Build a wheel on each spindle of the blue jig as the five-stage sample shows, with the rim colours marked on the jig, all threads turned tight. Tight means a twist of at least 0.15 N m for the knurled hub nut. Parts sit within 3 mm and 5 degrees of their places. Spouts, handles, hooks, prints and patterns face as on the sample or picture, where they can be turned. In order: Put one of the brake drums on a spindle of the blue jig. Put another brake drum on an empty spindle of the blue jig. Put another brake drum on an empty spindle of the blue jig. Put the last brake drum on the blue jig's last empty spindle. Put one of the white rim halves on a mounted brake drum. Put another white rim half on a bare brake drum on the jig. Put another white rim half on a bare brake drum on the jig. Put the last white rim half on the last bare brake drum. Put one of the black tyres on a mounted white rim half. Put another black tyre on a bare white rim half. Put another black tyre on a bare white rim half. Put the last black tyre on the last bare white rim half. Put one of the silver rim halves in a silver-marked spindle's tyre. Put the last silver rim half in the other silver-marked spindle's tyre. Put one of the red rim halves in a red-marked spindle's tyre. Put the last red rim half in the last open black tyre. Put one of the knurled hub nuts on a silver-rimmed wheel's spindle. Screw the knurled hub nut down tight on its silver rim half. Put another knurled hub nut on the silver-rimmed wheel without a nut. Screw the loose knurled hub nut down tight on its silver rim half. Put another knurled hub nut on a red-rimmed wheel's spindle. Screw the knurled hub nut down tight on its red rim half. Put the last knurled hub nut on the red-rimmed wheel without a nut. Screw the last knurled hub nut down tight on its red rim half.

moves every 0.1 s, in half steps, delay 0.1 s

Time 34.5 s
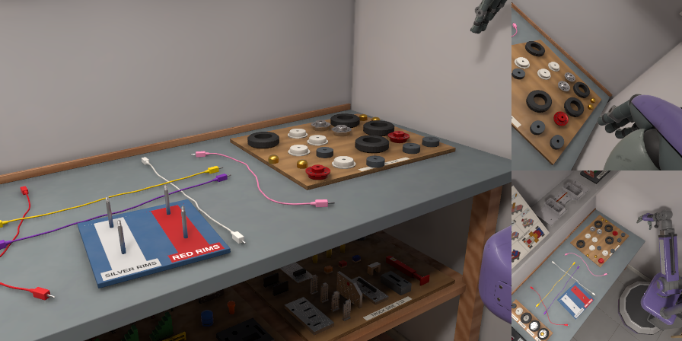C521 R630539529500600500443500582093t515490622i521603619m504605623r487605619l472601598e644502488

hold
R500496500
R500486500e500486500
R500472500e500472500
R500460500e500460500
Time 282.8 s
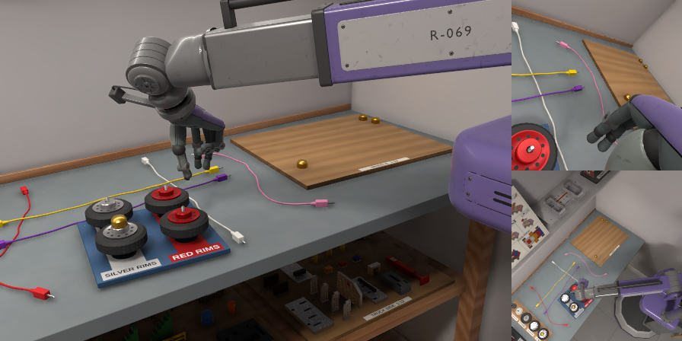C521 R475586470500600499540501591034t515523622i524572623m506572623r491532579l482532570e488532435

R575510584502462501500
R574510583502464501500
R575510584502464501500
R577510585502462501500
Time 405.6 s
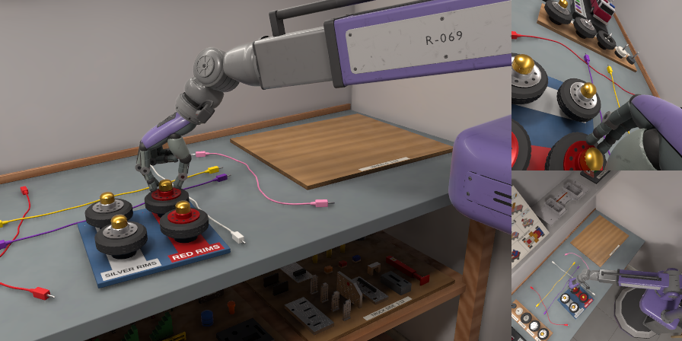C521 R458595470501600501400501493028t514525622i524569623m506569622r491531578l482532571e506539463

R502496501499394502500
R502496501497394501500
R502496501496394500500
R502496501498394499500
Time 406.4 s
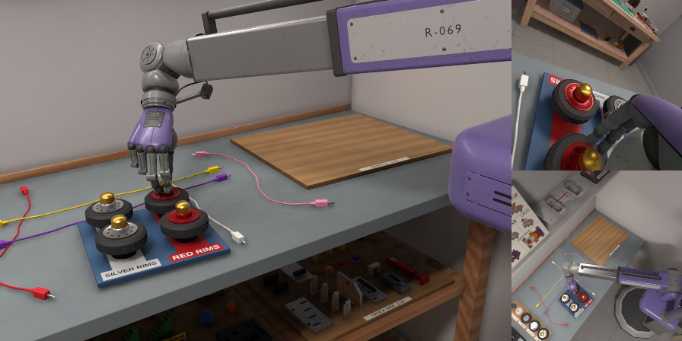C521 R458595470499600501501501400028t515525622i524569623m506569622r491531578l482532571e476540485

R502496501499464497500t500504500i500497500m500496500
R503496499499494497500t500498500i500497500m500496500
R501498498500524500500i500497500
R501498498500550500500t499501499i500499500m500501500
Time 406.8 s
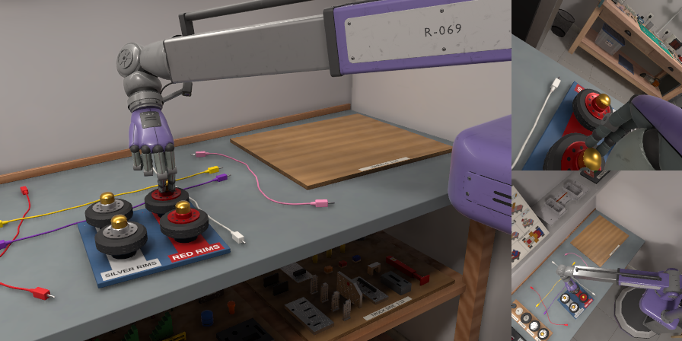C521 R458595471500600500529500404022t516529622i524566623m506565622r491531578l482532571e468540484

R503498499500578500500t500508499i499500500m500499500r500500498l501500499
R504498500500596500500t501515496i499496499m500496498r500499496l501499497
R503496499499604502500t503520493i499492498m499492497r500499496l502499496
R504496498499606502500r500499496l502499496
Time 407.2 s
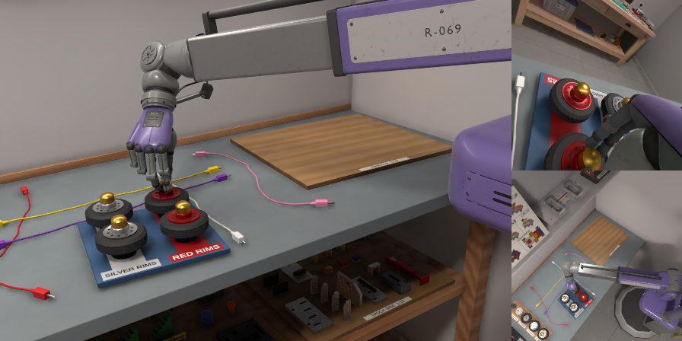C521 R458595471501600501479501402018t514530622i523564623m506563622r491531577l482532569e481540485

R504496498499608502500t503519493i499492498m500493497r500499496l502500496
R502496497500606500500m500494498r500499496l501499496
R502496497502606501500t504518494r500499496l501499496
R502496497502606501500t505519493r500499496l501500496
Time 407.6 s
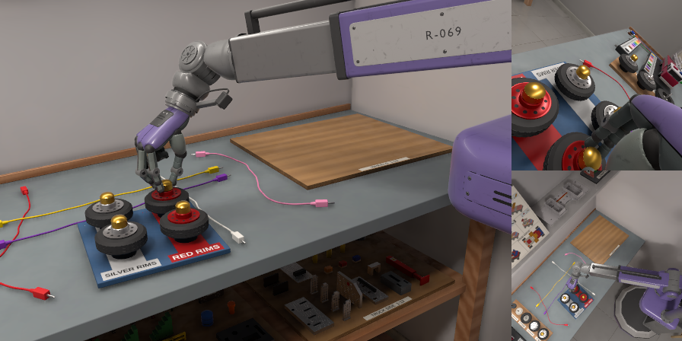C521 R458595471501600499417501444016t512531621i524563622m506562622r492529573l483531564e499540476

R502496497502606501500r500499496l501500497
R502498497502606501500r500499496l501500498
R502498497502606501500t506519493r500500496l500500498
R501496498502604501500
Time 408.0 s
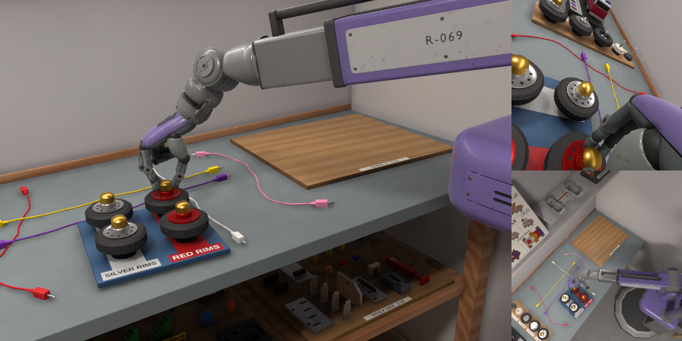C521 R458595471501600499401502516016t513531621i524563622m506562622r492528568l484530559e507539459

R499498497502604501500
R499498497503606499500t505518494i498491498m500493497r500500497l501501499
R500496500503606499500
R500496500503606499500
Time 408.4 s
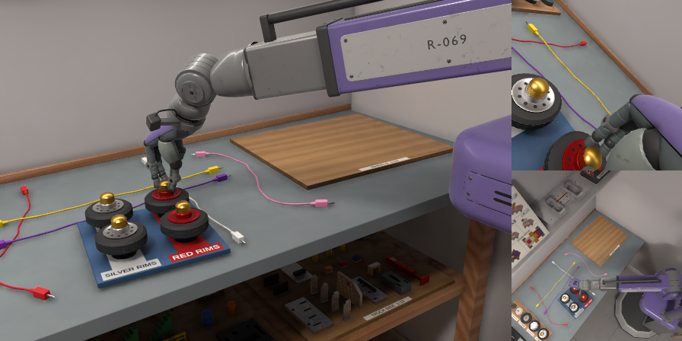C521 R458595471500600498438502579016t513532621i524564623m506562622r492528566l483530557e501539443

R500498500503608499500
R500498500503606499500
R500498500501606498500
R500498500499608497500
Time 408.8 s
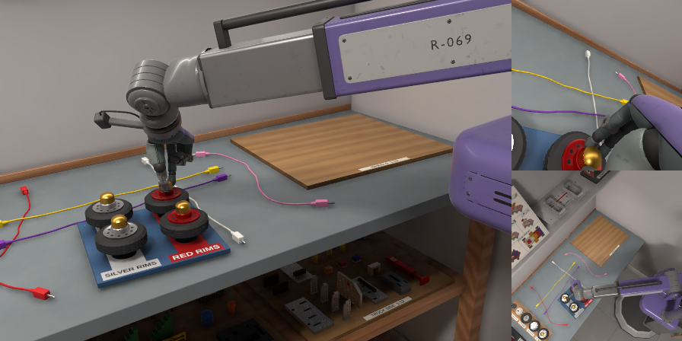C521 R458595471499600499509501600016t513532621i523564623m506562622r492528565l483531556e484540436

R499496502499606497500
R501496503499602497500t503513495i499492498m500495498
R502496501499586497500t501505499i500497500m500498500r500500499
R502496501499566497500t500499500i500501500m500501500r500500501
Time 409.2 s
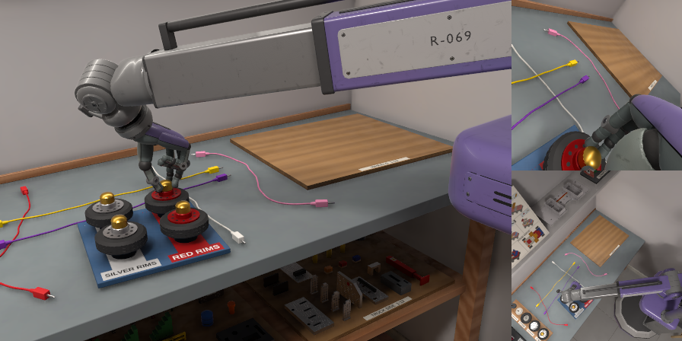C521 R458595470499600500575501567016t514532622i523564623m506562622r492528565l483531556e464540443

R502496501499538497500r499500500
Ri500501500m500501500r500500499
Rt501500500i500501500m500501500r500500499
Rt501498500i500503500m500503500
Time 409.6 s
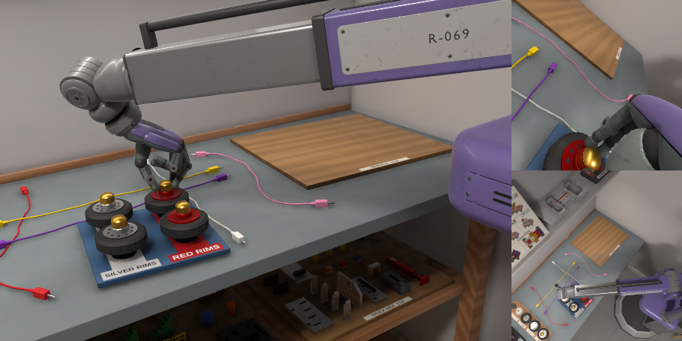C521 R458595471500600500591500540020t513530622i524565623m506564622r492528565l483531556e458540449

Rt501496500i500504500m500504500
Rt501497499i500503499m500502499
Rt501498500m500501500r500500503l500499503
R503498499500498500500m500501500r500501506l499500505
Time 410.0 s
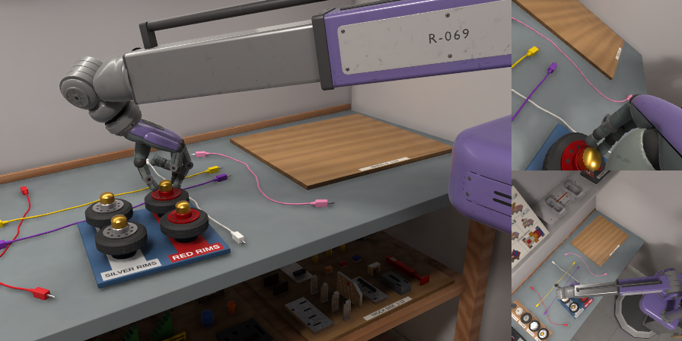C521 R458594471500600500591500541026t514526622i524569623m506567622r492528565l484531556e458540449

R503498499500478500500m500502501l499501510
R502500501499452502500r499503506l499501507
R502498501499424502500r499502505l500501505
R503498499502406501500l500501504
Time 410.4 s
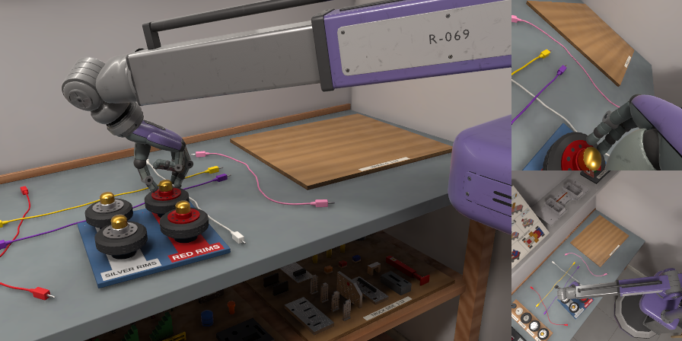C521 R458595471500600500584500555028t514526622i524569622m506569623r492530572l482531565e461540446

R503498499502396501500r500501503
R503498499502394501500
R502496501501396503500r500500502l500501502
R503496499501394503500
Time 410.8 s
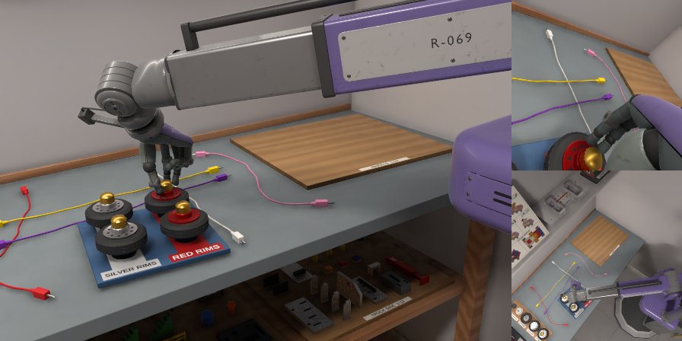C521 R458595471501600499528500596029t514526622i524569622m506569623r492532577l482532568e477540437

R503498499501394503500l500500502
R503498499501392503500
R502498501499394502500
R502496501499396502500
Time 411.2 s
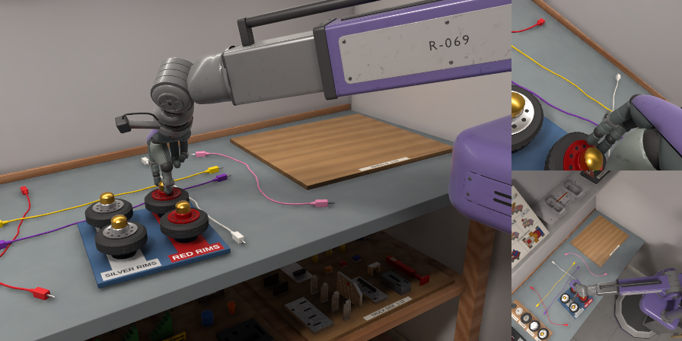C521 R458595470501600500453501589029t514526622i524569622m506569623r491531578l482532570e497539440

R503496502500396504500
R503496502500398504500
R502496501498398503500
R500496500499394502500
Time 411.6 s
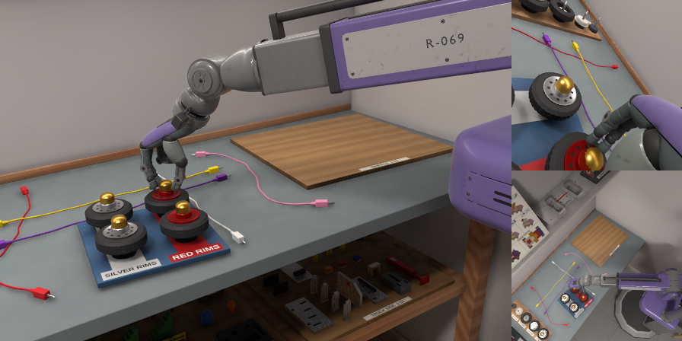C521 R458595470501600500406501534029t515526622i524569622m506569623r491531579l482532570e507539453

R501496503499394502500
R502496501496392502500
R502496501496394502500
R502498501497394501500
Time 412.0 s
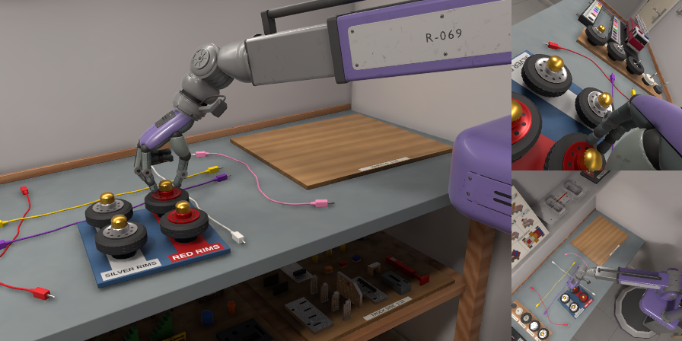C521 R458595470501600501408501460029t515526622i524569622m506569623r491531579l482532570e503540471

R502498501498394499500
R502496501498392499500
R502496501498394499500
R502496501498396499500t500501500i500502500m501499500
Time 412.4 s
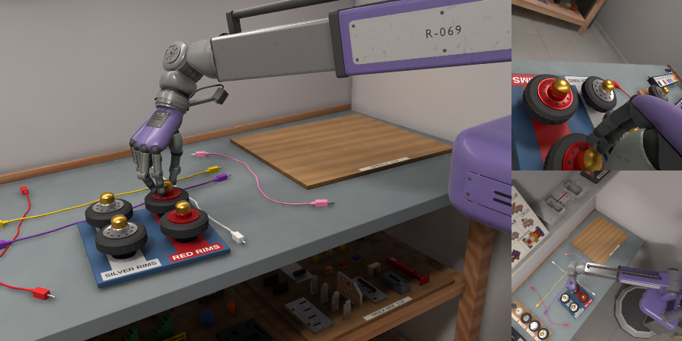C521 R458595470500600501461501408029t515526622i524569622m506569623r491531579l482532570e487540483

R502496501498410499500t500505500i500499501m501495500
R503496499498430499500i500495501
R503496499499460497500t500505500m500495500
R503496499499486497500t500499500i500495500
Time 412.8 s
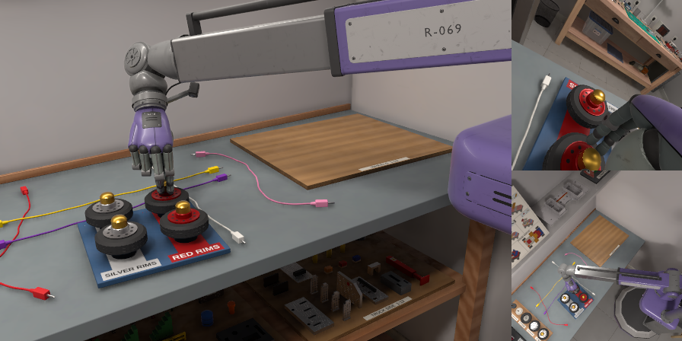C521 R458595470499600500523500403023t515528622i524568623m507565623r491531579l482532570e470540484

R501498498499518497500t500503499m500499500r500500499
R503498499500546500500t501510497i499494499m499497498r500499497l501500498
R503498499500572500500t502518494i499492498m499493497r500499496l502499496
R503498499500592500500t502520493i499491498m499492497r500499496
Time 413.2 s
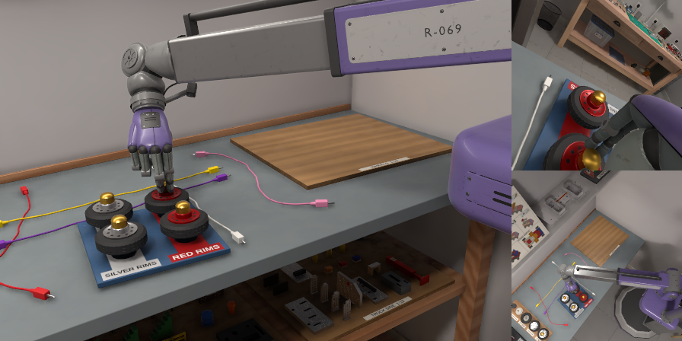C521 R458595470500600500514500401019t515529622i524563623m506563622r491531578l482532570e472540485

R503496499500604500500t503519493r500499496l502499496
R503496499499606502500t503520493i498491498m500493497r500499496l501499496
R501498498501606503500t503519493r500499496l501499496
R501496498501608503500t503518493r500499496l501499496
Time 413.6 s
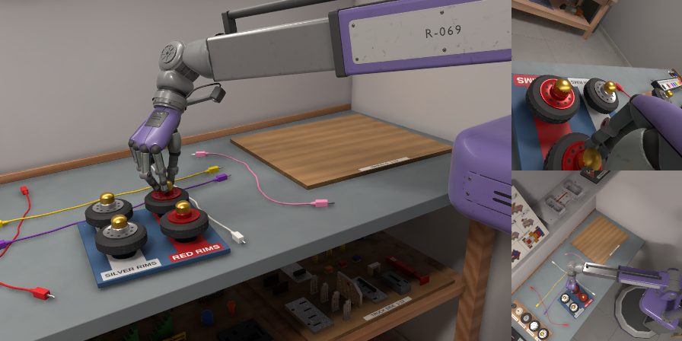C521 R458595471501600500448500415016t514530622i524561623m506561622r492530573l483531564e489540483

R503496499502608501500t503518494i499493498m500494498r500499496l501500497
R503498499502606501500t503517494m500495498r500499496l501500498
R503498499502608501500r500499496l500501498
R503498499501606503500t503516495i499494499r500499496
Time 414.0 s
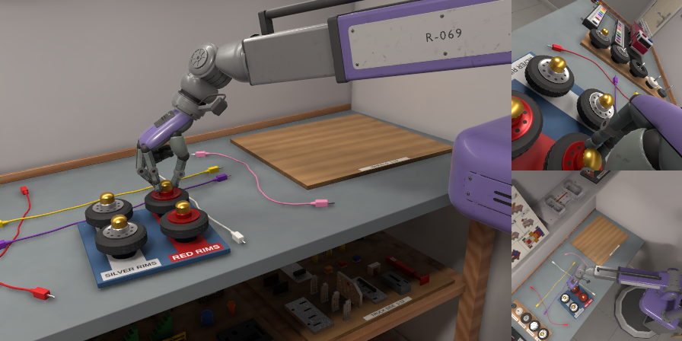C521 R458595471501600500403501475016t514530622i523561623m506561622r492529569l484530560e504540468

R503498499501604503500t503515495r500500496l500501499
R501498498502602501500m500495498l500501499
R501498498503604499500t503514495
R501498498503604499500
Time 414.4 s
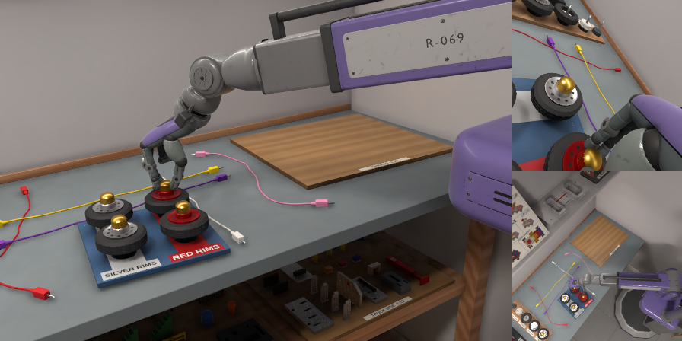C521 R458595471501600499412501547016t514530622i524562623m506562622r492528566l483531557e506539451

R501498498502606501500m500494498r500501498
R502498501502608501500t504515495i499493498m500493497
R502498501503608499500
R502498501501608498500t504516495i499491498m500492497
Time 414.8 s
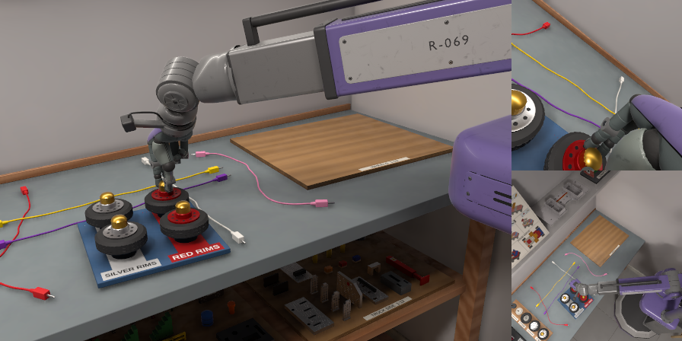C521 R458595471500600499458501591016t514531621i524562623m506563622r492529565l483531557e494540439

R500496500501606498500t504518494i498490498
R500496500501608498500m499492497
R500498500499606497500
R503498499499606497500t503514495i499493498m500494498
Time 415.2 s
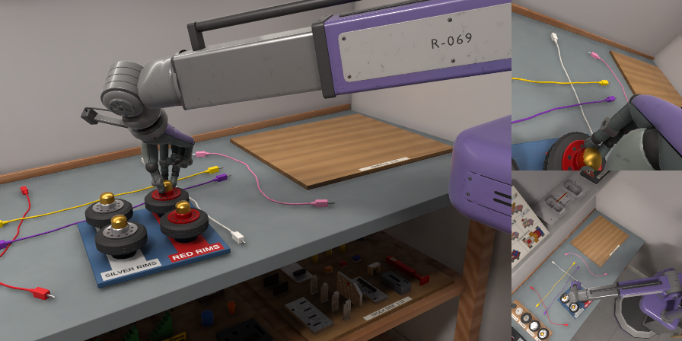C521 R458595471499600500542501591016t515531622i524562623m506562622r492529564l483531557e475540438

R503496499499592497500t501506498i500497499m500498499
R502496501499570497500t499500500i500501500m501501500r500499500
R502496501498542499500r500500501
R502498501498518499500t500499500m500501500r500500499
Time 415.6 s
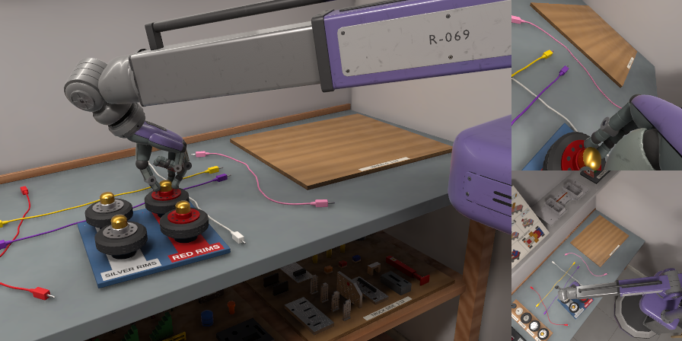C521 R458595471500600500588500548018t515530622i524563623m506563622r492529565l483531557e460540447

R503498499i500501500m500501500r500500499
Rt501498500i500502500m500502500
R503498499500500500500t501495500i500507500m500505500r500500503l500500502
Rt501496500l500500504
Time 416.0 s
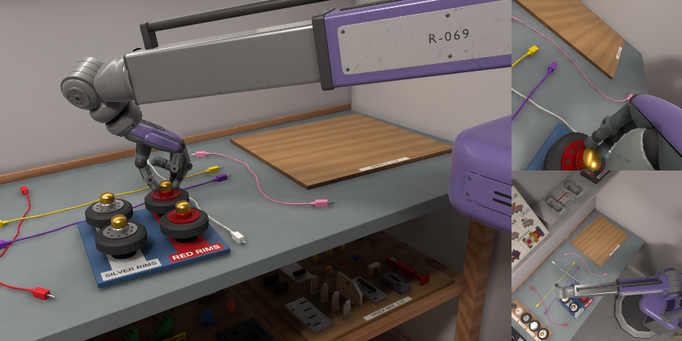C521 R458595471500600500591500540021t514528622i524565623m507565622r492529565l483531557e458540449

Rt501499500i500503500r499502509l500500509
Rl500500505
R501498498500482500500t500501500r499500505l499501507
R500498500500458500500r500501503l499501506
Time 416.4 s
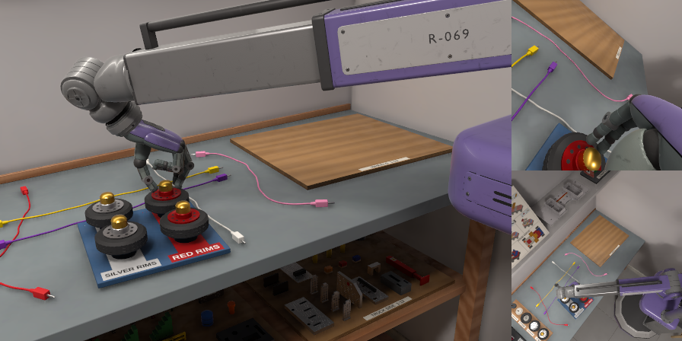C521 R458595471500600500592500540029t515525622i524570623m506569622r492530573l483531564e458540449

R503498499500430500500r500501503
R503498502501408503500l500501503
R503496499501396503500r500501501
R501496498502394501500r500500501
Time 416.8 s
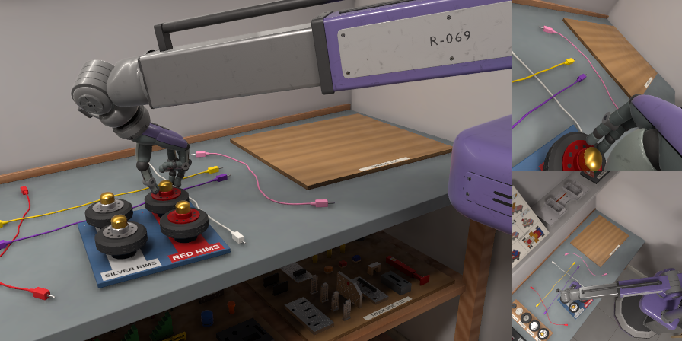C521 R458595471500600499565500576029t515526622i524569623m506569622r492531577l482532569e467540441

R503498499502396501500
R502498501501394503500
R503496499501394503500
R503496499501392503500
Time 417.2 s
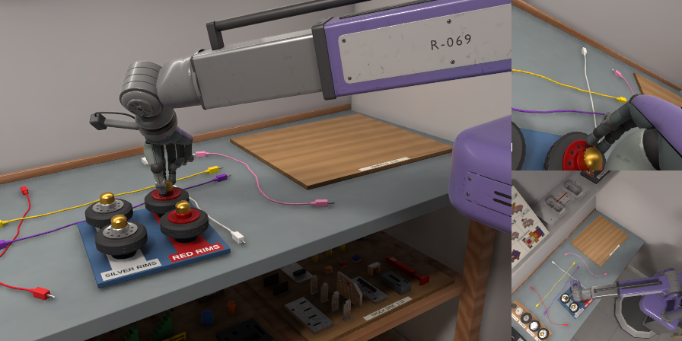C521 R458595471501600499495501600029t515526622i524569623m506569622r492531578l482533570e486540437

R503498499499394502500
R502498501499394502500
R502496501500396504500
R503496502500398504500
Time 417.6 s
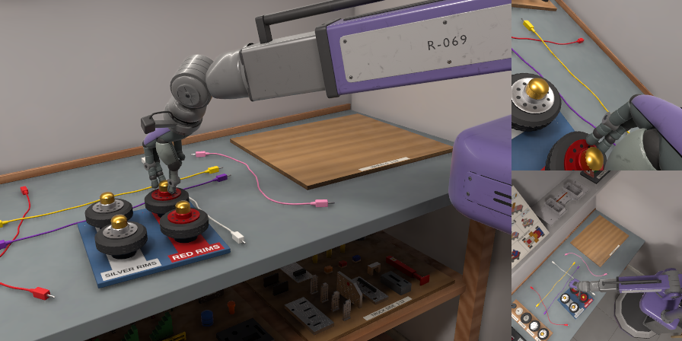C521 R458595470502600500427502568029t515526622i524569623m506569622r492531578l482533570e503539445

R502496504498398503500
R501496503499396502500
R499496502498394503500
R500496500496394502500
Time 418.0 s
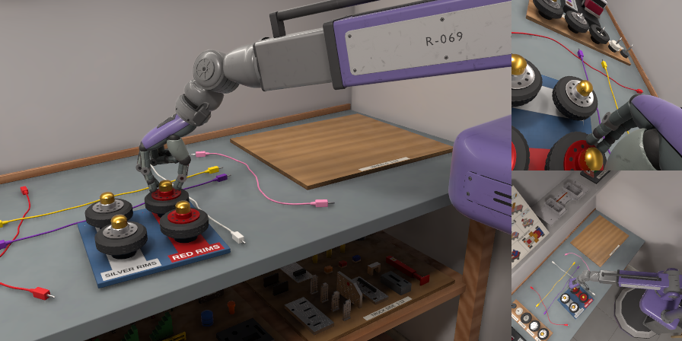C521 R458595470501600501400501501029t515526622i524569623m506569622r492531578l482533570e507539461

R502496501497394501500
R502496501497394501500
R502496501497392501500
R502496501498394499500
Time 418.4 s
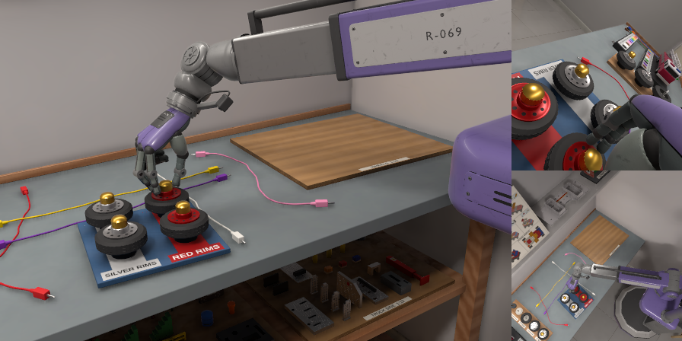C521 R458595470500600501427501432029t515526622i524569623m506569622r492531578l482533570e496540478

R502496501498394499500
R503496499498394499500t500501500i500499500
R503496499498406499500t500504500i500495500m500497500
R502496501499426497500t500505500i500494500m500496500
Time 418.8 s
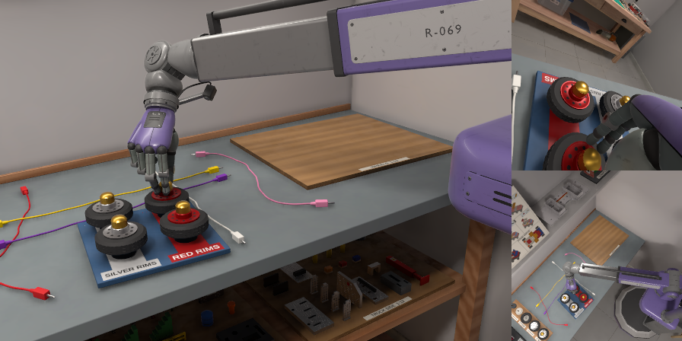C521 R458595470499600501494501400028t515526622i524569623m506569622r492531578l482533570e478540485

R502496501499454497500t500505500i500494500
Rt500499500m500496501
R503498499498512499500t500503499m500499500r500500499
R503498499498540499500t500510497i499495499m500497499r500499497l501499498
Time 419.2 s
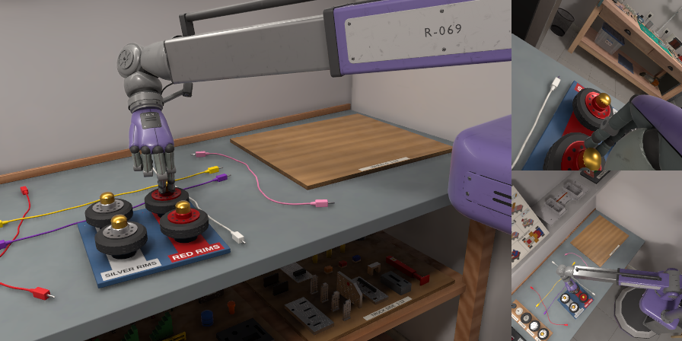C521 R458595471499600500529500404021t516529622i524564623m506565623r492531578l482533570e468540484

R503498499500568500500t501517494i499493498m499495497r500499496l501499496
R503498499500590500500t502519493i498492498m499494497r500499496l502499496
R502496497500602500500t503518493i498491498m500494497r500499496l502500496
R501496498500604500500r500499496l502500496
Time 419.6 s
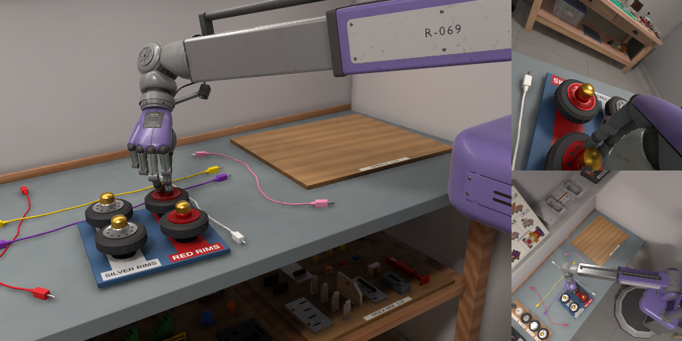C521 R458595471500600500486500401016t515531621i524562623m506562622r492530575l483531566e479541485

R501496498500606500500m500495498r500499496l501499496
R501496498501606503500r500499496l500499496
R501496498501608503500r500499496l500499496
R501496498502606501500t503519493r500499496
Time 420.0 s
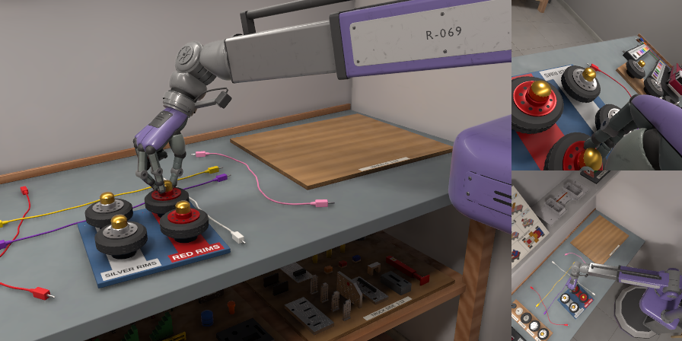C521 R458595471501600500422501438016t515530621i523561623m506562621r492529571l484531561e497540477

R501496498502606501500r500499496l500500498
R503498499502606501500
R503498499502604501500
R501496498502604501500r500501497l501501499
